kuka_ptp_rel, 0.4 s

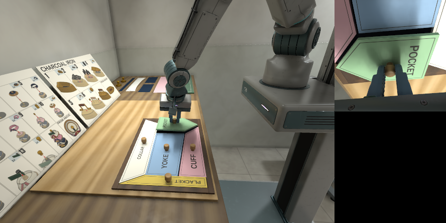R joints -48 52 -33 118 7 22 106, 477 62 47, 6 -40 -92, 100 3 5, 16. Torso joints 586. Base. Camera 444 680 369, 9 -90 -42, -100 -9 -3

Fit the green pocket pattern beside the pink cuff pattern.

PTP_REL {A1 0.88, A2 0.25, A3 0.96, A4 0.63, A5 0.58, A6 -1.70, A7 -0.40}
GRIP(0.0)
